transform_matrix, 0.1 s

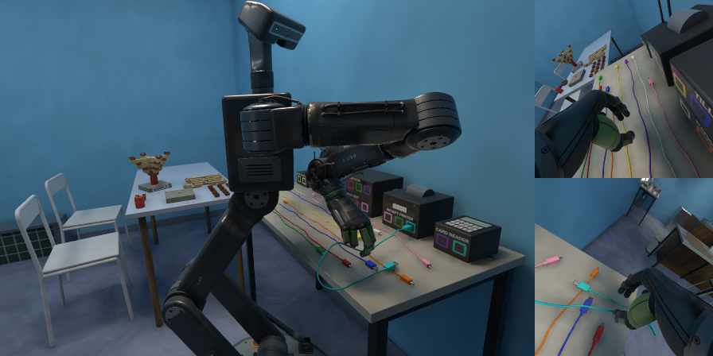R 262 -129 84, 13 6 -99, 44 -90 0, 31, tips 15 25 125, 24 70 125, 7 70 125, -10 40 66, -21 39 59. L 211 391 95, 3 13 -99, 61 -78 -8, 27, tips 15 -26 124, 23 -68 125, 6 -68 125, -10 -40 66, -22 -39 59. Base. Camera 91 -815 444, -8 97 -24, 100 7 -5
right matrix: 0.891 0.437 0.125 0.262 0.432 -0.900 0.063 -0.129 0.140 -0.002 -0.990 0.084; gripper: 0.031; thumb: 0.015 0.025 0.125; index: 0.024 0.070 0.125; middle: 0.007 0.070 0.125; ring: -0.010 0.040 0.066; little: -0.021 0.039 0.059
left matrix: 0.788 0.614 0.035 0.211 0.606 -0.785 0.129 0.391 0.106 -0.080 -0.991 0.095; gripper: 0.027; thumb: 0.015 -0.026 0.124; index: 0.023 -0.068 0.125; middle: 0.006 -0.068 0.125; ring: -0.010 -0.040 0.066; little: -0.022 -0.039 0.059
base: 0.000 0.000 0.000

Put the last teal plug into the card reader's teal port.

right matrix: 0.919 0.373 0.128 0.301 0.369 -0.928 0.053 -0.128 0.139 -0.001 -0.990 0.087; gripper: 0.027; thumb: 0.015 0.026 0.124; index: 0.024 0.069 0.125; middle: 0.007 0.068 0.125
left matrix: 0.788 0.614 0.035 0.211 0.606 -0.785 0.129 0.391 0.107 -0.081 -0.991 0.096; index: 0.024 -0.068 0.125; middle: 0.006 -0.069 0.125; little: -0.022 -0.040 0.059
